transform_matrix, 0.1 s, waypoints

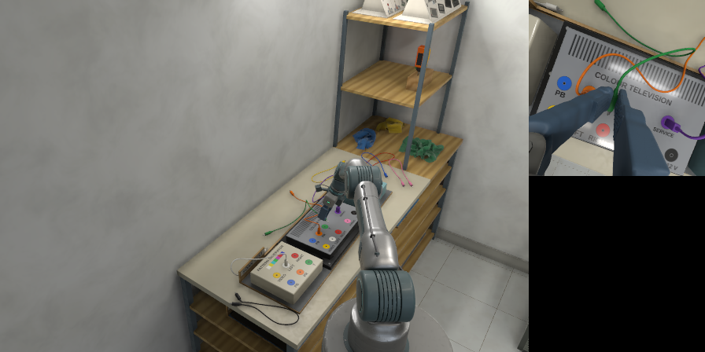R 297 -715 114, 31 -1 -95, -22 -97 -6, 8. Base. Camera 83 805 1325, 25 -80 -55, -96 -29 -2
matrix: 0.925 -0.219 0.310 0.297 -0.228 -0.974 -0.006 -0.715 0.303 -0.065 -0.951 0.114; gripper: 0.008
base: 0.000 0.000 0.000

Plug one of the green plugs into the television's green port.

matrix: 0.926 -0.222 0.306 0.297 -0.230 -0.973 -0.008 -0.715 0.299 -0.063 -0.952 0.112; gripper: 0.006
